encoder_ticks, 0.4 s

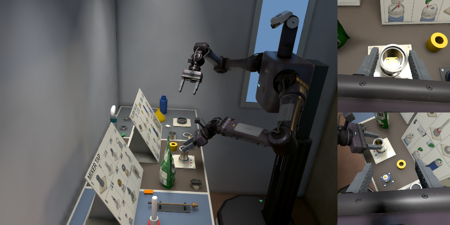R joints 66 43 -46 107 -77 0 -102, 524 -48 329, 27 66 -71, 93 -38 0, 73. L joints 35 59 -67 117 -14 -52 -95, 528 166 100, 73 -10 -67, -14 -99 -1, 51. Torso joints 763. Base. Camera 624 1434 860, 0 -91 -41, -100 -2 4
2804,2543,1530,3261,1176,2050,883,73,2448,2715,1287,3384,1887,1457,962,51,763,0,0,2048

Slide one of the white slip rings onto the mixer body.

2804,2543,1530,3260,1176,2050,882,73,2438,2697,1243,3344,1975,1479,904,46,763,0,0,2048
